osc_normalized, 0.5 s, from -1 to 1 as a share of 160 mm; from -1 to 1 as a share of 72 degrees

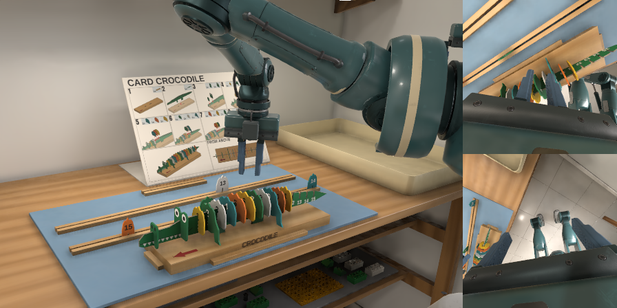R 415 39 329, 0 0 -100, 0 -100 0, 110. L 243 480 132, 1 0 -100, 10 -99 0, 23. Base. Camera -684 311 469, 93 21 -31, 24 -97 4

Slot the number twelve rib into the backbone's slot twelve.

[0.000, 0.000, 0.000, 0.000, 0.000, 0.000, -1.00, -0.082, 0.467, -0.213, -0.008, -0.002, -0.537, 0.57, 0.000, 0.000, 0.000]
